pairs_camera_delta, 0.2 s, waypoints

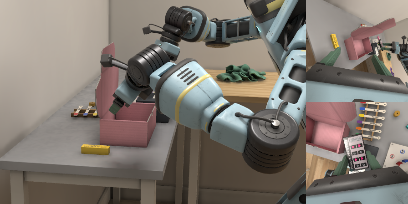R 4 -83 1698, -39 92 8, -36 -23 90, 54. L -69 -19 1294, -29 30 91, 55 -73 41, 95. Base. Camera 1250, 2 -97 -24

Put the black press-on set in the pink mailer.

R: position x=-3 y=+24 z=-52 rotation rx=-0.1 ry=+10.6 rz=+2.2 grip=-4 | L: position x=-16 y=+19 z=-5 rotation rx=-0.8 ry=-9.9 rz=-16.3 | base forward=+0 left=+0 turn_left=+0.0
